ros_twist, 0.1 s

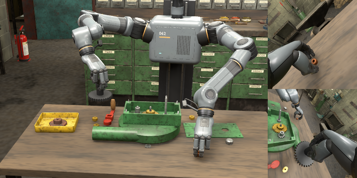R 664 -265 235, 0 0 -100, 66 75 0, 19, tips 18 30 123, 25 66 125, 6 65 124, -14 43 57. L 745 163 25, 0 0 -100, -100 0 0, 37, tips 17 -19 124, 26 -73 125, 6 -72 125, -13 -40 67. Base. Camera 1935 142 763, -91 -18 -38, -20 98 0

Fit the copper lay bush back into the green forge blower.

right_twist: {linear: {x: 0.000, y: 0.000, z: 0.000}, angular: {x: 0.00, y: 0.00, z: 0.00}}
right_gripper: {position: 0.004}
right_thumb: {thumb_x: 0.000, thumb_y: 0.000, thumb_z: 0.000}
right_index: {index_x: 0.000, index_y: 0.000, index_z: 0.000}
right_middle: {middle_x: 0.000, middle_y: 0.000, middle_z: 0.000}
right_ring: {ring_x: 0.000, ring_y: 0.000, ring_z: 0.000}
left_twist: {linear: {x: -0.001, y: -0.001, z: -0.021}, angular: {x: 0.00, y: 0.00, z: 0.00}}
left_gripper: {position: 0.033}
left_thumb: {thumb_x: 0.000, thumb_y: -0.011, thumb_z: 0.000}
left_index: {index_x: 0.000, index_y: 0.000, index_z: 0.000}
left_middle: {middle_x: 0.000, middle_y: 0.011, middle_z: -0.005}
left_ring: {ring_x: 0.000, ring_y: 0.000, ring_z: 0.000}
cmd_vel: {linear: {x: 0.000, y: 0.000}, angular: {z: 0.00}}
